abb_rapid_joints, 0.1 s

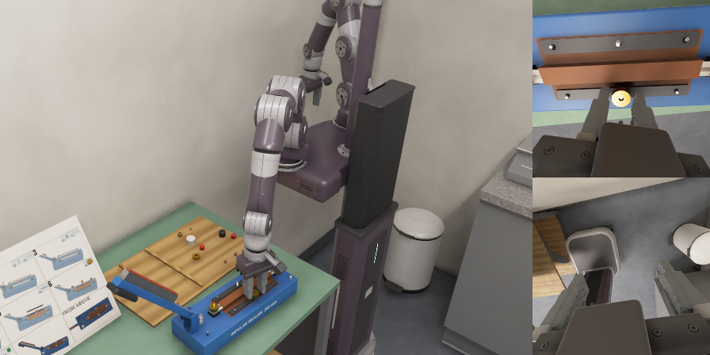R joints 20 16 -4 142 0 26 -20, 303 -279 253, 0 0 -100, 0 -100 0, 94. L joints 117 28 46 85 0 22 -133, -105 518 90, 0 -1 -100, -30 -95 1, 31. Torso joints 779. Base. Camera -810 1409 1127, 52 -68 -51, -77 -63 5
T_ROB_R: MoveAbsJ [20.4,15.8,-4.2,142.2,0.0,26.3,-20.5], vmax, fine, tool0;
T_ROB_R: g_MoveTo 94.0;
T_ROB_L: MoveAbsJ [116.5,28.1,45.7,84.7,-0.4,21.7,-133.4], vmax, fine, tool0;
T_ROB_L: g_MoveTo 31.4;
Set_torso [778.8];
Set_base [0.0,0.0,0.0];

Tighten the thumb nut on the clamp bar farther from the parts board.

T_ROB_L: MoveAbsJ [116.5,28.1,45.6,84.8,-0.1,21.8,-105.2], vmax, fine, tool0;
Set_base [0.1,0.0,0.0];
